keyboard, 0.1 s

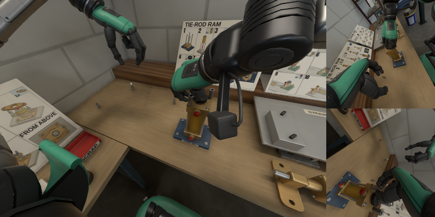R 67 209 250, 31 85 42, -87 8 48, 12, tips 15 34 124, 24 61 125, 6 60 126, -10 40 66, -21 39 60. L -119 133 361, 1 100 0, -100 1 6, 40, tips 15 -20 125, 23 -74 125, 6 -75 126, -10 -41 66, -22 -39 60. Base. Head 24 36. Camera 1256, -5 71 71, 100 7 0

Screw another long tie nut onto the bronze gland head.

R> q4 x12
